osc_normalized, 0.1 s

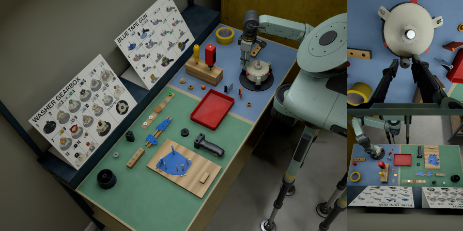R 530 -213 104, 1 0 -100, -13 99 0, 32. Base. Camera 40 950 1343, 40 -45 -80, -82 -56 -10

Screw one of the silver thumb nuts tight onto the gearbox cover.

[0.000, 0.000, 0.000, 0.000, -0.001, -0.164, 0.73, 0.000, 0.000, 0.000]
